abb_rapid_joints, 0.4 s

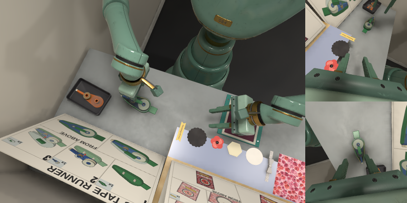R joints 45 21 -49 89 92 -130 -2, 466 -141 111, 0 0 -100, 100 9 0, 50. L joints 29 46 -51 109 80 -59 -8, 423 126 103, 27 -61 -75, -91 -41 0, 40. Torso joints 457. Base. Camera 642 27 746, -25 -16 -95, -50 87 -1
T_ROB_R: MoveAbsJ [45.4,20.9,-48.9,89.0,92.3,-130.5,-2.1], vmax, fine, tool0;
T_ROB_R: g_MoveTo 49.8;
T_ROB_L: MoveAbsJ [29.5,46.4,-51.1,109.1,80.3,-58.6,-7.6], vmax, fine, tool0;
T_ROB_L: g_MoveTo 39.8;
Set_torso [457.1];
Set_base [0.0,0.0,0.0];

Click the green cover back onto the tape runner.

Stop;
